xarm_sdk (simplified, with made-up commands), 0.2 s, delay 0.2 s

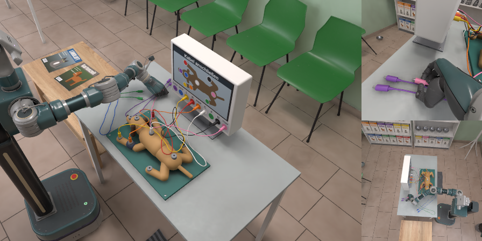R 750 -17 0, 45 10 -89, 23 -97 1, 1, tips 18 34 106, 19 56 107, 7 44 65, -10 41 58, -21 41 52. Base. Camera 146 -1198 1209, 35 58 -74, 86 -51 0
arm.set_servo_cartesian([749.8, -16.9, 0.5, 179.5, -27.6, 13.6])
arm.set_gripper_position(10)
arm.move_thumb(17.7, 33.8, 106.2)
arm.move_index(18.8, 56.3, 107.1)
arm.move_middle(6.7, 43.7, 65.1)
arm.move_ring(-9.6, 40.6, 57.8)
arm.move_little(-21.4, 40.8, 52.4)
base.move(0.0, 0.0, 0.0)

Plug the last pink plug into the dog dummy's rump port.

arm.set_servo_cartesian([726.9, -21.7, 43.5, 179.5, -27.6, 13.6])
arm.set_gripper_position(0)
arm.move_thumb(18.6, 40.8, 103.3)
arm.move_index(20.4, 49.3, 104.3)
arm.move_middle(6.7, 44.7, 63.1)
arm.move_ring(-10.6, 41.9, 56.0)
arm.move_little(-21.3, 41.3, 51.0)
base.move(0.0, 0.2, 0.0)
